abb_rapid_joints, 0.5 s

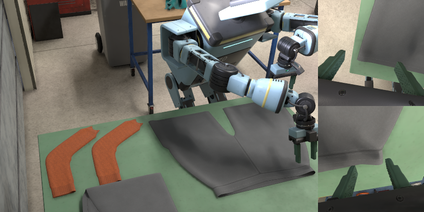R joints 125 9 -103 48 83 -71 56, 741 -128 57, 36 -9 -93, 24 97 -1, 55. L joints 131 29 -92 122 98 -88 79, 391 83 95, 1 1 -100, -24 -97 -1, 96. Torso joints 348. Base. Camera 1395 -1161 1091, -69 42 -59, 52 85 0
T_ROB_R: MoveAbsJ [125.3,9.0,-102.7,48.4,82.8,-71.1,56.1], vmax, fine, tool0;
T_ROB_R: g_MoveTo 55.0;
T_ROB_L: MoveAbsJ [131.0,29.4,-92.0,122.5,98.2,-88.3,78.8], vmax, fine, tool0;
T_ROB_L: g_MoveTo 96.0;
Set_torso [348.4];
Set_base [0.0,0.0,0.0];

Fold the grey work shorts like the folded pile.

T_ROB_R: MoveAbsJ [123.9,9.0,-102.8,48.2,81.9,-70.0,56.4], vmax, fine, tool0;
T_ROB_L: MoveAbsJ [127.7,29.1,-94.5,123.0,93.6,-86.4,79.6], vmax, fine, tool0;
T_ROB_L: g_MoveTo 76.0;
